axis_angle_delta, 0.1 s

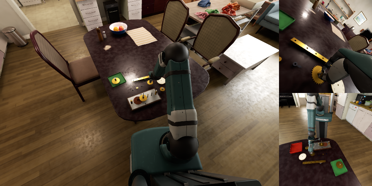R 648 16 71, 2 0 -100, 100 0 2, 3, tips 16 34 124, 16 58 125, 7 45 62. Base. Camera 10 168 863, 54 -4 -84, -8 -100 0

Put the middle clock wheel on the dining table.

position: 0.3 -0.2 -0.5; rotation: -0.23 -0.97 -0.02 0.3; gripper: 0.1; thumb: 0.2 1.4 -0.5; index: 0.3 -1.4 -0.5; middle: 0.0 -0.1 0.1
base: 0.0 0.0 0.0
